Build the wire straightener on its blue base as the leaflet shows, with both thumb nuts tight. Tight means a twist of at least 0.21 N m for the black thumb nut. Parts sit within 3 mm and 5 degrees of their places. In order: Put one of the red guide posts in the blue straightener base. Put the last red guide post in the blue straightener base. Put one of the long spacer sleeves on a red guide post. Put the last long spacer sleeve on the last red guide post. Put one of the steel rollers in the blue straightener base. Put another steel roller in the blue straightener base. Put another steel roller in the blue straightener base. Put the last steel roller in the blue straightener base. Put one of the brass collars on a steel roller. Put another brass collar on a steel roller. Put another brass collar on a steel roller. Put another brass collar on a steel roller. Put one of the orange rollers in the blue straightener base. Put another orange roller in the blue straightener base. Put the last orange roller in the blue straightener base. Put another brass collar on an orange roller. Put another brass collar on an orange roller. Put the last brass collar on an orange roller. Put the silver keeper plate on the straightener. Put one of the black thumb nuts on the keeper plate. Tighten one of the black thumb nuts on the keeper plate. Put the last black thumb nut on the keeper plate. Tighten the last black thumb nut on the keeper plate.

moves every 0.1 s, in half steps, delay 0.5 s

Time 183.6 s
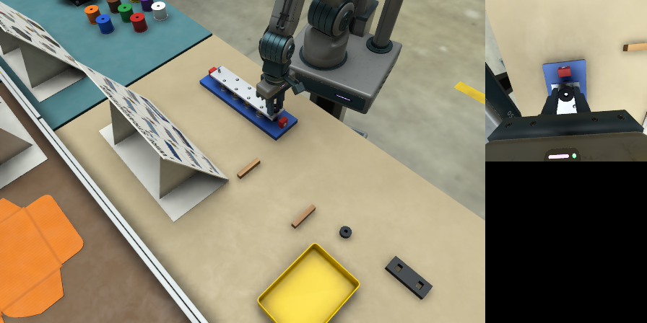C556 R512704436500600499421499439029e541577485

R500500502502614498500
R500500502502614498500
R500500502502614498500
R500500502500614500500
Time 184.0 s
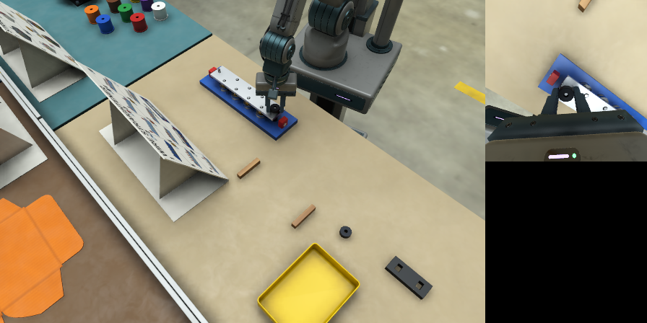C556 R512704436499600499401499517029e543577484

R500500502500614500500
R500500502502612500500
R500500502502612500500
R500500502502614498500
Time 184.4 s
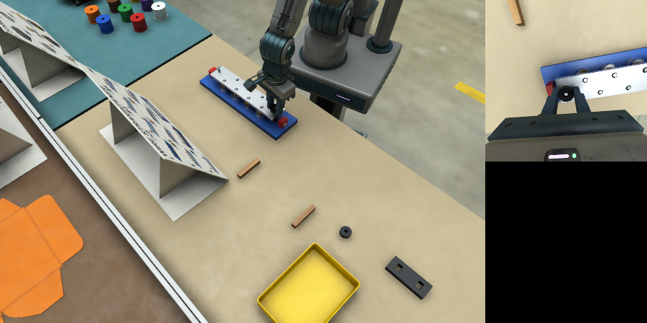C556 R512704436500600500445500584029e544577483

R500500502502614498500
R500500502502614500500
R500500502502614500500
R500500502502614500500
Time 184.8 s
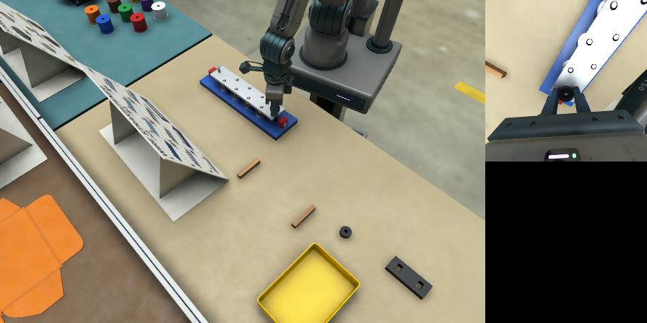C556 R512704436500600500524500597029e546577482

R500500502502612498500
R500500502502612498500
R500500502502606498500
R500500502502568498500
